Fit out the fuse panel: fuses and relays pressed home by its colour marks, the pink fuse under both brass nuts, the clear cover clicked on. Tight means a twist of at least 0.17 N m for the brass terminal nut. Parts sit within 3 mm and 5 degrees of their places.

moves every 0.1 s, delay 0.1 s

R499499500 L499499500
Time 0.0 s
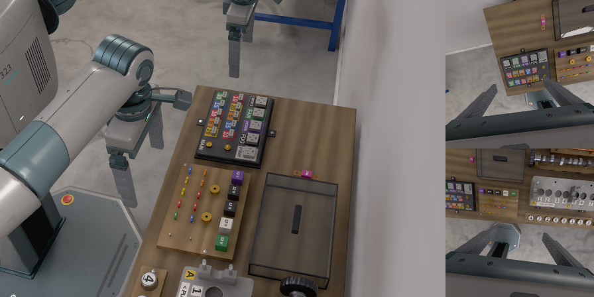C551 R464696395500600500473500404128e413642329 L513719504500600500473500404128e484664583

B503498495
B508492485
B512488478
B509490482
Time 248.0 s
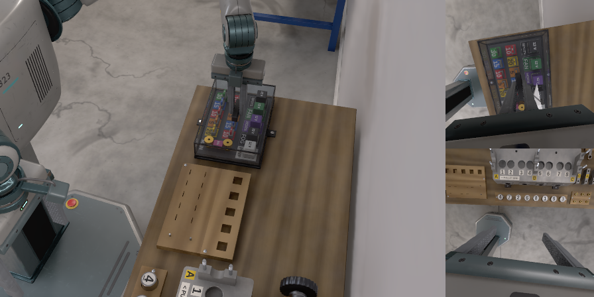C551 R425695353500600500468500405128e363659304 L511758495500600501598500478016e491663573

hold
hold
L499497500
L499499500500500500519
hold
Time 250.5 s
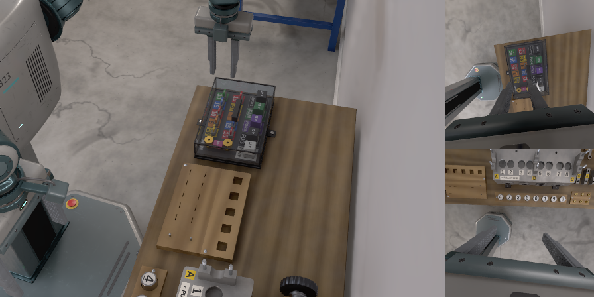C551 R425695353500600500468500405128e363659304 L501725497499600500598501478041e482648579

L499499501
hold
hold
hold
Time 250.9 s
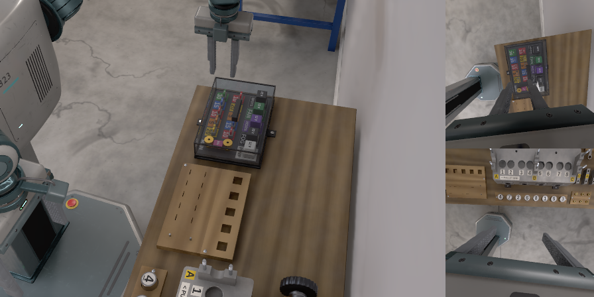C551 R425695353500600500468500405128e363659304 L501725497499600500598501478041e482648579

hold
hold
hold
hold
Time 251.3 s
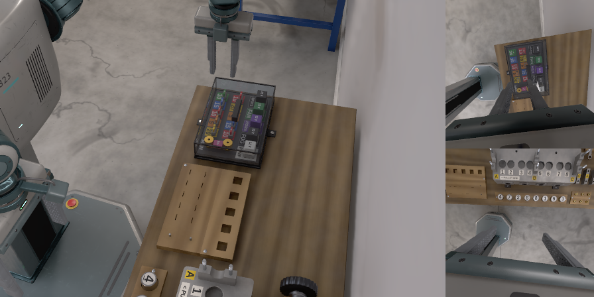C551 R425695353500600500468500405128e363659304 L501725497499600500598501478041e482648579

done
